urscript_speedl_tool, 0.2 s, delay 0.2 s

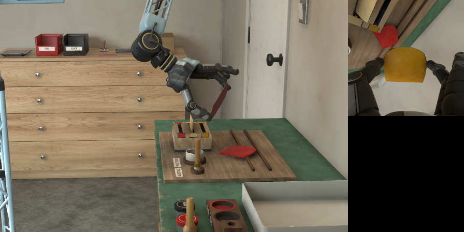R 133 382 1691, 79 61 -1, 49 -62 62, 104, tips 0 -66 176, 30 116 165, 0 61 178, -30 108 169. Camera 569, 0 25 97, 100 0 0

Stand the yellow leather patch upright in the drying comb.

speedl(in_tool([0.113, 0.048, -0.038, -0.22, -0.21, -1.35]), a=5)
rq_move(105)
set_thumb([0.000, 0.000, 0.000])
set_index([0.000, 0.000, 0.000])
set_middle([0.000, 0.000, 0.000])
set_ring([0.000, 0.000, 0.000])
